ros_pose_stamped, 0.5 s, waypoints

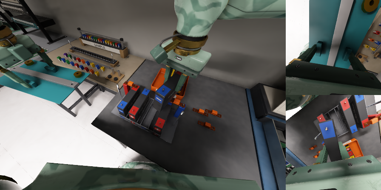R 395 -79 219, -1 0 -100, 62 78 0, 34. L 422 419 207, 0 0 -100, 97 -24 0, 99. Base. Head 4 53. Camera 166 6 453, 60 4 -80, 7 -100 0
right_pose: {position: {x: 0.3950, y: -0.0788, z: 0.2191}, orientation: {x: -0.331, y: -0.944, z: 0.000, w: 0.003}}
right_gripper: {position: 0.0339}
left_pose: {position: {x: 0.4219, y: 0.4195, z: 0.2071}, orientation: {x: -0.788, y: -0.615, z: -0.001, w: 0.000}}
left_gripper: {position: 0.0994}
base: {forward: 0.0000, left: 0.0000, turn_left: 0.000}
head: {pan: 0.068, tilt: 0.925}

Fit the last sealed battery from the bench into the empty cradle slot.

right_pose: {position: {x: 0.3785, y: -0.0214, z: 0.1450}, orientation: {x: -0.205, y: -0.979, z: -0.003, w: 0.003}}
right_gripper: {position: 0.0014}
left_pose: {position: {x: 0.4211, y: 0.4190, z: 0.2094}, orientation: {x: -0.788, y: -0.615, z: -0.002, w: -0.001}}
left_gripper: {position: 0.0894}
base: {forward: 0.0000, left: -0.0002, turn_left: 0.000}
